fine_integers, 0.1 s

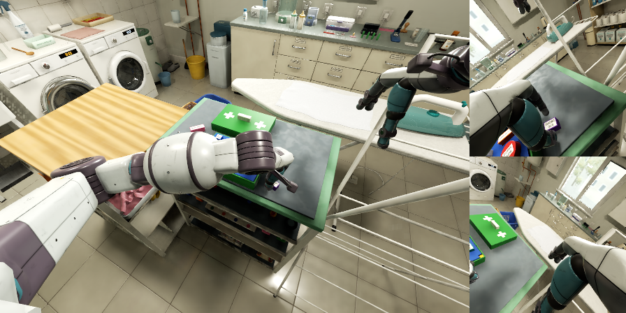R 606 -282 277, 0 0 -100, 100 0 0, 119, tips 21 -14 152, 30 130 154, 6 130 155. L 546 -73 53, 0 0 -100, -86 51 0, 22, tips 22 -29 153, 22 -88 154, 8 -54 93. Camera 194 11 574, 64 9 -77, 14 -99 0
60588,-28217,27655,22213,22207,2,11900,2126,-1357,15191,2996,12957,15361,573,13024,15452,54642,-7317,5251,15511,-27299,-6,2162,2152,-2901,15323,2217,-8800,15441,836,-5408,9292

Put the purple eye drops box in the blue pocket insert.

60590,-28213,27669,22213,22201,5,11900,2125,-1353,15192,2996,12954,15362,572,13023,15453,54643,-7312,4251,15634,-27228,-2,1674,2152,-3301,15324,2317,-8399,15441,831,-5423,9319
